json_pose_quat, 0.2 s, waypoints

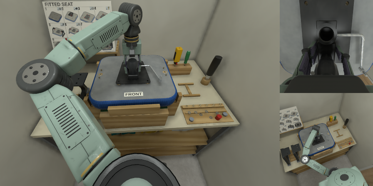R 750 -3 971, 0 1 -100, -1 -100 -1, 55. Base. Head -4 47. Camera 237 -6 1328, 68 -5 -73, -7 -100 0
{"arm": {"position": [0.750, -0.003, 0.971], "rotation": [0.004, -1.000, 0.006, -0.002], "gripper": 0.055}, "base": [0.000, 0.000, 0.000], "head": [-0.069, 0.820]}

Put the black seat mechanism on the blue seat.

{"arm": {"position": [0.749, -0.004, 0.971], "rotation": [0.003, -1.000, 0.006, -0.001], "gripper": 0.046}}
